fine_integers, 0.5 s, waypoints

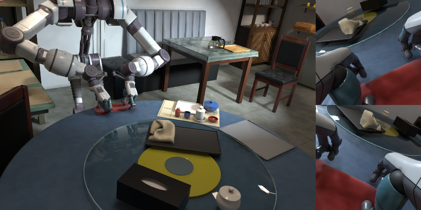R 632 -79 12, 0 17 -98, 100 7 2, 30, tips 24 23 134, 24 94 137, 8 54 93. L 630 59 12, 4 -18 -98, -100 -6 -3, 30, tips 24 -23 135, 24 -93 137, 8 -54 93. Base. Camera 2048 -608 794, -76 48 -43, 49 86 9
63229,-7927,1167,-20559,-22102,-1963,3047,2357,2307,13447,2446,9368,13658,839,5420,9313,63028,5866,1192,22043,-20774,2270,3000,2447,-2345,13468,2421,-9331,13664,843,-5438,9323,0,0,0

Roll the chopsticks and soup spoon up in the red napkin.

63238,-7900,678,-20559,-22106,-1976,3093,2356,2317,13415,2450,9375,13653,825,5475,9356,63028,5852,637,22046,-20781,2291,3026,2451,-2338,13461,2396,-9348,13636,842,-5437,9310,8,15,0
